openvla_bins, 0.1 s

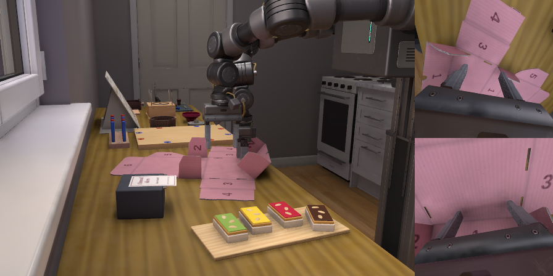R 117 72 1322, 0 97 24, -5 -24 97, 100. L 43 18 1161, 0 97 23, -99 3 -14, 70. Camera 1206, 0 -97 -23

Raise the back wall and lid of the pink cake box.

130 131 127 127 126 127 233 123 129 128 128 123 127 163
